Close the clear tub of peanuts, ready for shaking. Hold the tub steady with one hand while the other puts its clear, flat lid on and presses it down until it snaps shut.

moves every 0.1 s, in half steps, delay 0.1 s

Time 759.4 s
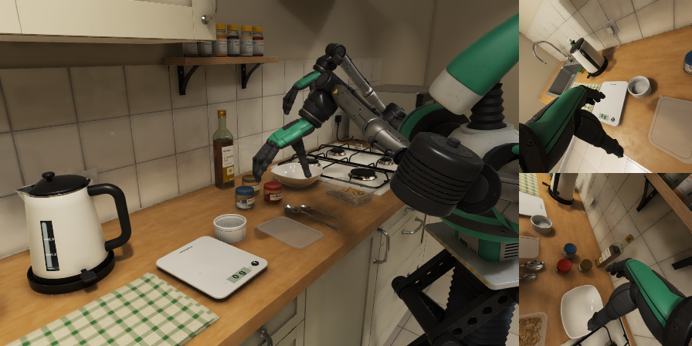C518 R539549556500600499400500494096t515488623i521606624m504606625r487607622l472604602e620560569 L513570442500600500600500507096t515512623i521394624m504394625r487393622l472396602e561543365

hold
R500496500 L500494500
R502486501e497492501 L503484499e498506506
R504472500e497480501 L503472499e499504508
R504458500e496470500 L503460499e502496511
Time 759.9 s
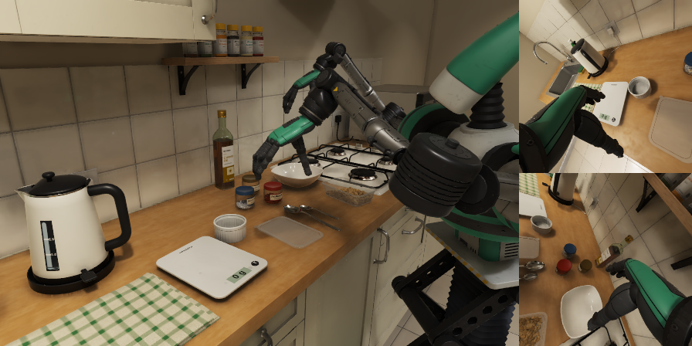C518 R539546556500600499400500494096t515488623i521606624m504606625r487607622l472604602e619558569 L513567442500600500600500507096t515512623i521394624m504394625r487393622l472396602e561544365

R504452500e494462500 L502452501499500502500e504486512
R502456501e498462499 L502456501e505482510
R500464500e502464501 L500464500e505480508
R498470499499500502500e504468500 L500472500e507480505
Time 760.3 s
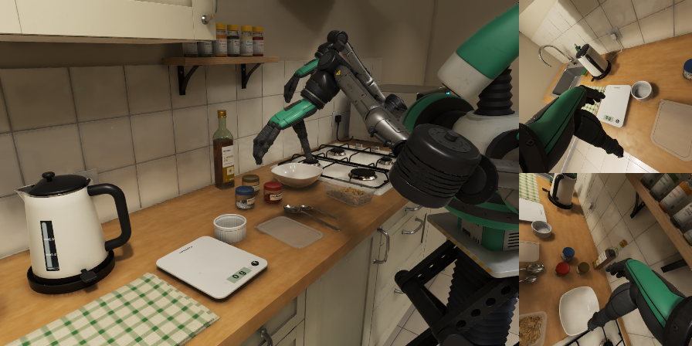C518 R539538556500600499400500494096t515488623i521606624m504606625r487607622l472604602e619552569 L513558442499600499600501507096t515512623i521394624m504394625r487393622l472396602e562541367

R498468499e506468500 L500470500e507478505
R500466500e504464500 L501466498e507476505
R502464501e504462500 L501464498e506476507
R502464501e503460499 L500464500e506476507
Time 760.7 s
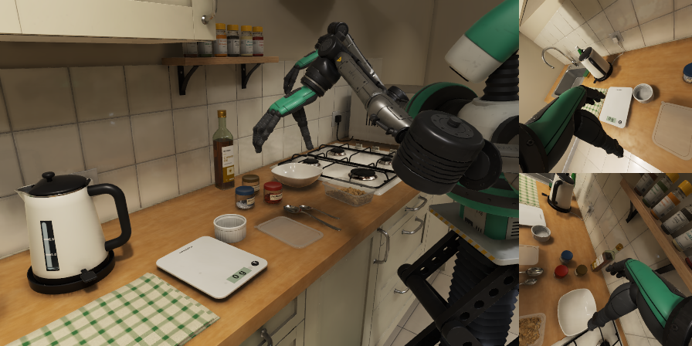C518 R539530556499600499400499494096t515488623i521606624m504606625r487607622l472604602e620543569 L513551442499600499600501507096t515512623i521394624m504394625r487393622l472396602e563535369

R500462500e502458501 L498464499e506474507
R498462499e502458501 L500464500e506472507
R501462498e502458501 L500462500e506472507
R501464498e504460500 L500464500e506472507
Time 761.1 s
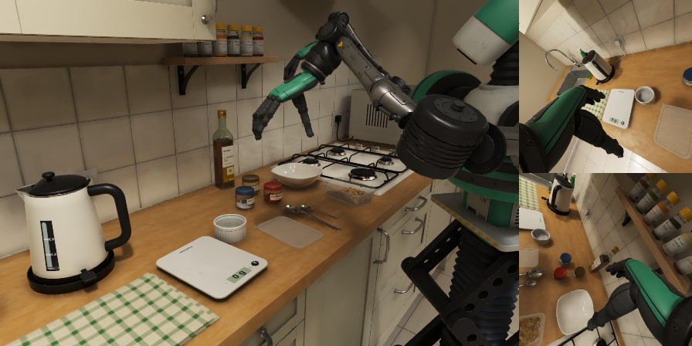C518 R539522556499600499400499494096t515488623i521606624m504606625r487607622l472604602e620535569 L513543442499600499600501507096t515512623i521394624m504394625r487393622l472396602e564530370

R500458500e504454500 L500460500e506470507
R500458500e504452500 L498458499e506468507
R500454500501500498500e502448501 L498454499e505466508
R498456499e502452501 L500458500501500498500e504470508
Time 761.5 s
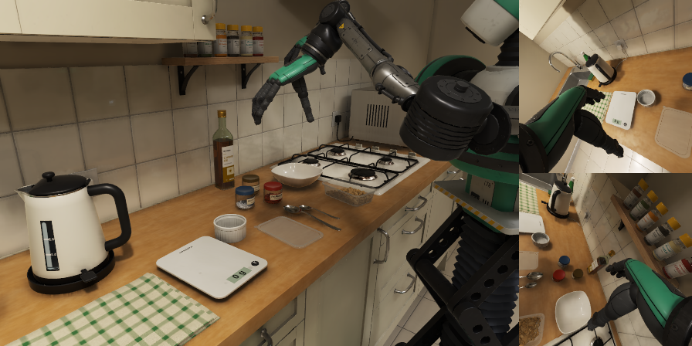C518 R539514555499600499400499494096t515488623i521606624m504606625r487607622l472604602e621525569 L513534442499600499600501507096t515512623i521394624m504394625r487393622l472396602e565523372

R498462499e500460500 L500464500e504476508
R498470499e502468501 L498470499e504480508
R500466500e502466501 L498466499e504478508
R500468500e502466501 L500470500e504480508
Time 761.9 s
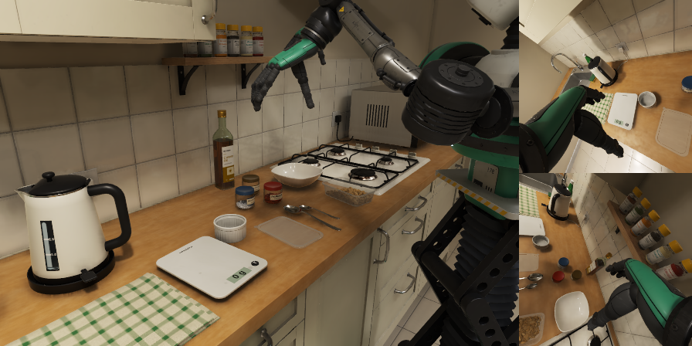C518 R539506555500600499400500494096t515488623i521606624m504606625r487607622l472604602e621517569 L513527442500600500600500507096t515512623i521394624m504394625r487393622l472396602e566518374

R500480500 L501482498e502498511
Le500510513
hold
hold
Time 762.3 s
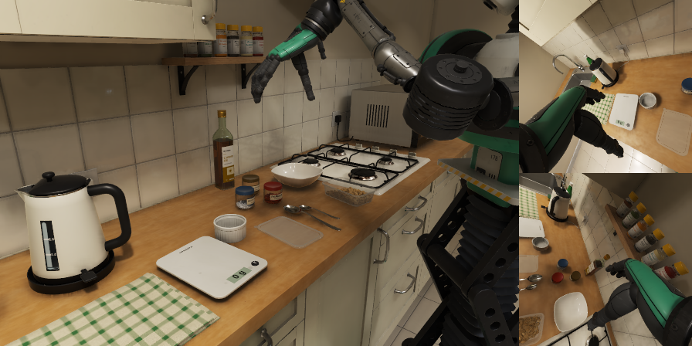C518 R539504555500600499400500494096t515488623i521606624m504606625r487607622l472604602e621514569 L513525442500600500600500507096t515512623i521394624m504394625r487393622l472396602e566519375

hold
hold
hold
Lt500504499i500495498m500498499
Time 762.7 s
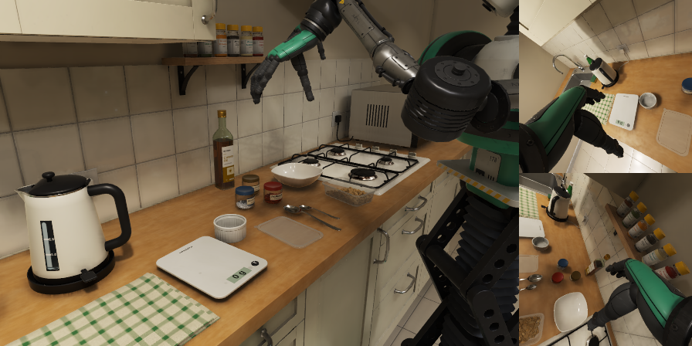C518 R538504555500600499400500494096t515488623i521606624m504606625r487607622l472604602e621514569 L513525442500600500600500507096t515512623i521394624m504394625r487393622l472396602e566519375

Lt498512494i500491495m500491495r500495497l500498499
L500498500t501519489i500480487m500483489r500490494l499491494
Lt501519487i500480485m500482487r500481487l499487490
Lt502513489i500485488r500481486l498482484
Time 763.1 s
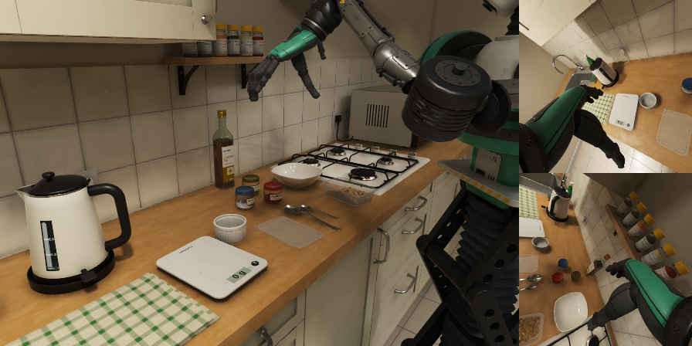C518 R538504555500600499400500494096t515488623i521606624m504606625r487607622l472604602e621514569 L513525442500600500600501507096t515530613i521377614m504379616r487383615l471388597e566519375

Lt499507493i500493492m500491492
Lt500503497i500498497m500495496
Lt497501499r500498498l499496495
Lt500500499
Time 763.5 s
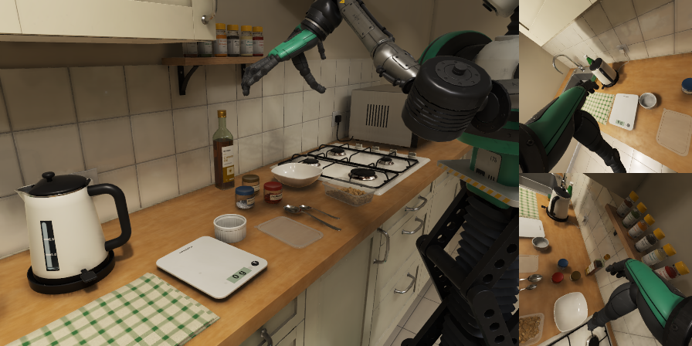C518 R539504555500600499400500494096t515488623i521606624m504606625r487607622l472604602e621514569 L513525442499600500600501507096t515536607i521371607m504370608r487370605l470377585e566518375

Rt500496499i500505498m500502499r500501500
Rt500488495i500514493m500509495r500506497l500502498
Rt499482489i500520487m500517489r500514492l499509494
Rt499481486i500519486m500518487r500516489l499513490
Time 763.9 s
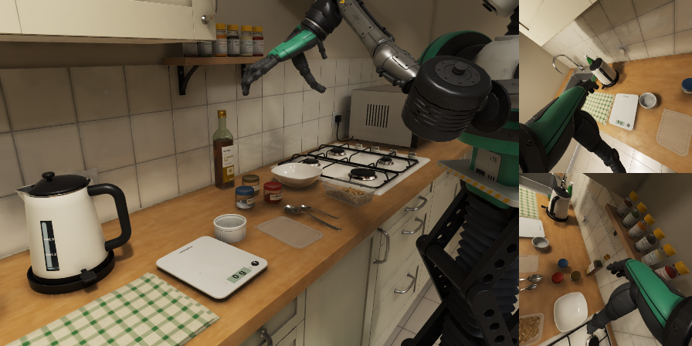C518 R539504555500600499400500494096t515481620i521613621m504612622r487610620l472605602e621514569 L513525442500600500600501507096t515536606i521371607m504370608r487369605l469375584e566518375

Rt500486487r500516487l497519483
Rt501493493i500506493m500509493r500510491
Rm500505496r500507494
Rr500504497l500503496
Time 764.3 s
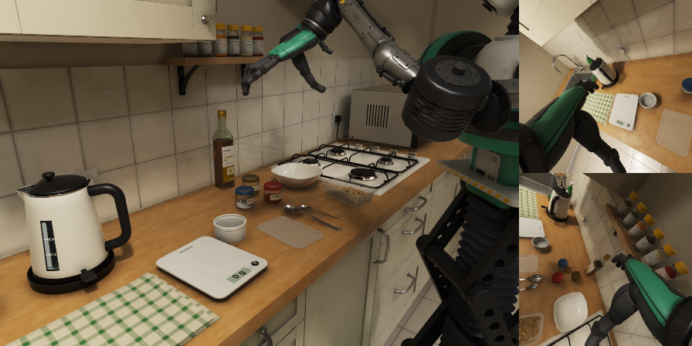C518 R539504555500600499400500494096t515464607i521629608m504629609r487629606l469624585e621514569 L513525442500600500600501507096t515536606i521371607m504370608r487369605l469375584e566518375

hold
hold
Re492508499 Le501500498
hold
R500498500e490510498
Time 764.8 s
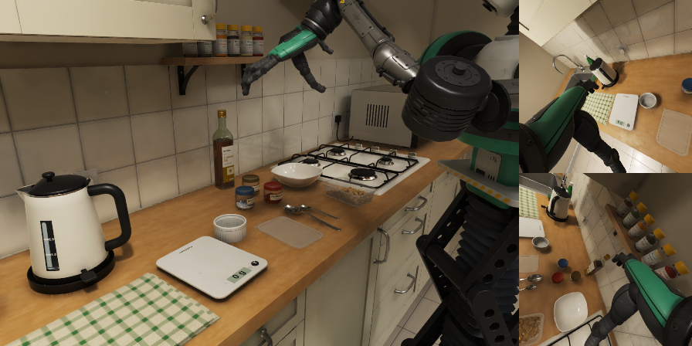C518 R539504555500600499400500493096t515464607i521630607m504630608r487631604l470624585e620515569 L513525442499600500600501507096t515536606i521371607m504370608r487369605l469375584e566518375

R500502500t500502502i500498502m500497502r500497502l501497503e490508498
R494512487502498501500t500508507i500492507m500492507r500492507l502493508e488512498 L502500501499506502500
R484530473502494501500t500512510i500488510m500488510r500488510l502489511 L504502500497514501500e503492482
R473550452502490501500t500511508i500488509m500488509r500488509l501488510 L507504498497526503500e506488468
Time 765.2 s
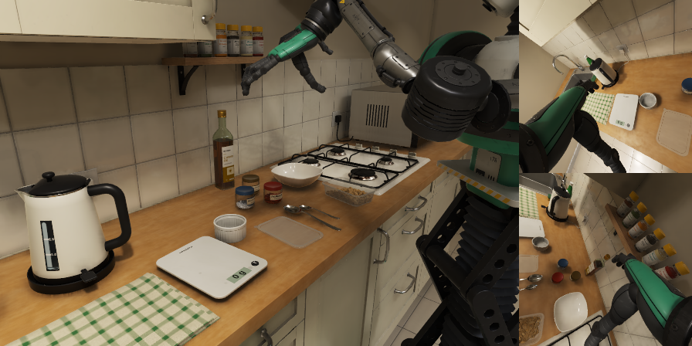C518 R538505555500600499400500493096t515466609i521627609m504627611r487628607l471620590e619517569 L513525443499600499600501506096t515536606i521371607m504370608r487369605l469375584e566519375

R465568438502486501500t500508505i500487508m500487508r500487508l500488509 L510508495496532505500
R463578428504484501500t500505503i500488508m500487508r500488508l500490507 L512510496496536505500
R463580428504482501500t500504502i500489506m500488505r500489506l500491506 L512510496494538504500
R462580430501482503500t500504502i500489505m500488503r500489503l500492505 L511510498494538504500
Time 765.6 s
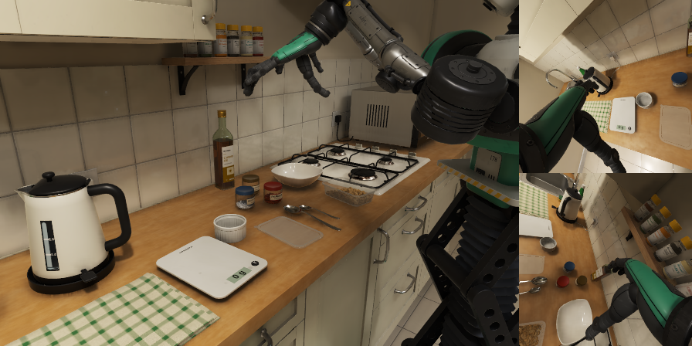C518 R532517543499600502401500484096t515478618i521612621m504611622r487612618l472606601e618521568 L515526442496600497599503485096t515536606i521371607m504370608r487369605l469375584e567518369

R463580433501484503500t500505503i500488503m500488501r500487501l500493504 L510510497496536505500
R465574440501486503500t500508504i500491501m500488500r500488500l501492504e499476502 L510508497497534503500
R470564448502488501500t500510504i500490500m500495500r500490500l500496502e495472502 L510506497497530503500
R473560452501488503500t500513503i500497500m500495500r500495500l500497501e478506496 L510506497497528503500e508504479
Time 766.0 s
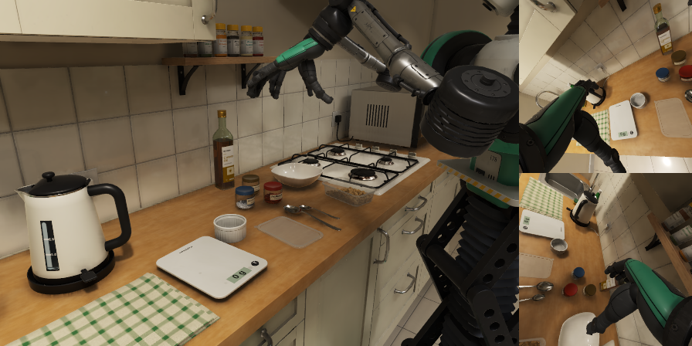C518 R523535528498600504404499472094t515486622i521596626m504594625r487595622l472594607e617518569 L517529441492600494590505457096t515536606i521371607m504370608r487369605l469375584e570522362

R468570448501486503500t500511502i500496500m500497500r500497500e461556485 L510512497497530503500e508512479
R463578439501484503500 L510508497496534505500e507516486
R464586437504484501500t500504500 L510510497494538504500e509522488
R465588438504484501500t500504500m500499500 L510510495494538504500
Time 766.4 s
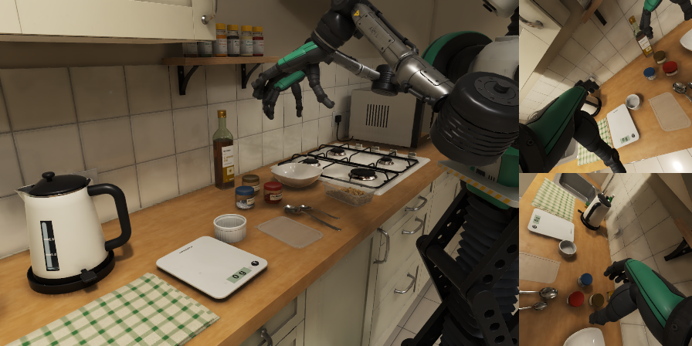C518 R517550517497600505407499462078t515498625i521591626m504591625r487591622l472593608e608531564 L519531441487599494578506438096t515536606i521371607m504370608r487369605l469375584e571525359

R467588441503484503500 L510508495496538505500
R470592444503484503500t500501500i500501500 L512510496496536505500
R471594446503484503500t500506500i500497500m500498500 L512510496494536504500
R472596449504484501500t500501500i500499500m500500501 L511510498494538504500
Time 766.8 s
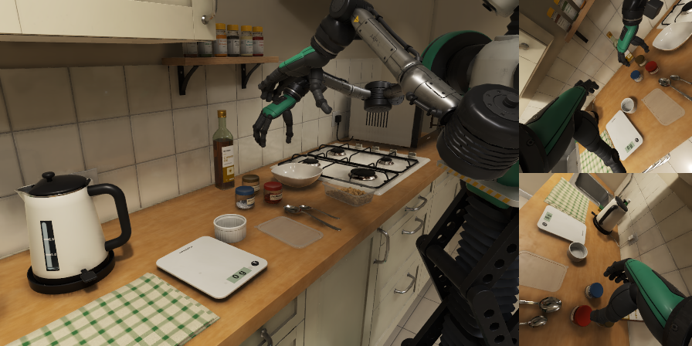C518 R510569505495600507412499452074t515501625i521591626m504590625r487591622l472593608e601543557 L521533440483598494559505419096t515536606i521371607m504370608r487369605l469375584e573528356

R474598454504484501500t500504500i500498500m500499500 L511510498495538502500
R476600457503484503500t500499500i500501500m500501500l501499501 L511510498497538503500
R478602462503484503500 L512510496496536505500
R482602468502484501500l500499500 L512510496496536505500
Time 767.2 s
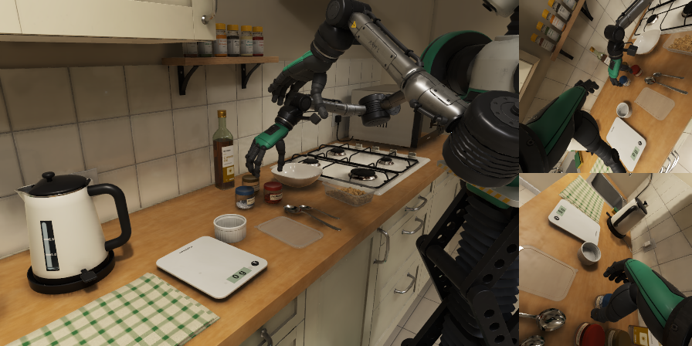C518 R505587496494599509418500443070t515504625i521589626m504590625r487591622l472593608e598550551 L523535440479598495538503407096t515536606i521371607m504370608r487369605l469375584e574529355

R488598476502490501500 L510508495494534504500
R493588485 L508508496495530502500
R496570492499500502500 L507506498497524503500
R497548497 L506504500499516502500
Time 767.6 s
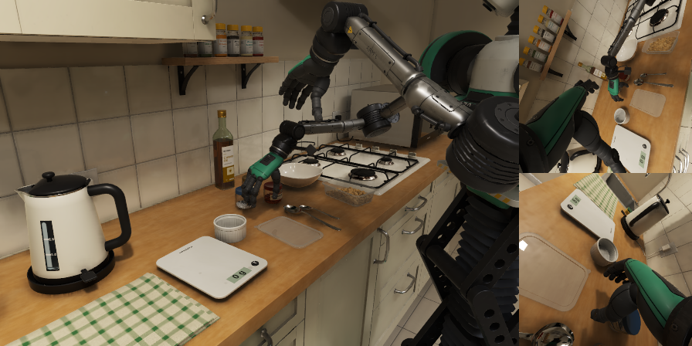C518 R502609491493599510422501437071t515504625i521590626m504590625r487591622l473589609e597558543 L525537439475597497512500401096t515536606i521371607m504370608r487369605l469375584e575531354

R500524500 L504500500499508502500
hold
L500500500
hold
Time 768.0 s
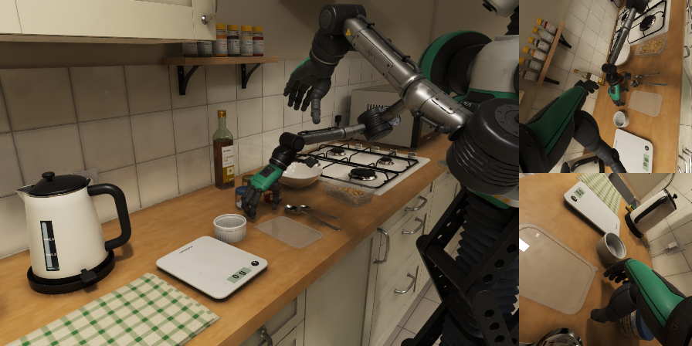C518 R502613491492599510422500437071t515503625i521590626m504590625r487591622l473589609e597559543 L525537439474597498507500400096t515536606i521371607m504370608r487369605l469375584e575531354

R500500500
hold
R500506500
R499514502500498500500
R499522502499498502500
